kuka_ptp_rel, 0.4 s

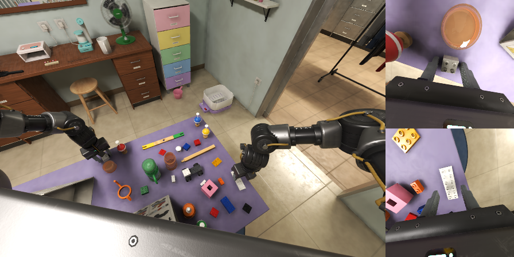R joints 75 23 -115 107 -64 -22 -35, 404 -170 56, 0 0 -100, 46 -89 0, 50. L joints 73 62 -122 84 -43 -3 -19, 406 539 15, 0 -1 -100, -76 66 0, 50. Torso joints 817. Base. Camera 124 12 750, 60 10 -80, 16 -99 0

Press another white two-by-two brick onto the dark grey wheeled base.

L: PTP_REL {A1 0.01, A2 -0.16, A3 -0.01, A4 0.09, A5 -0.24, A6 -0.40, A7 0.22}
L: GRIP(9.9)
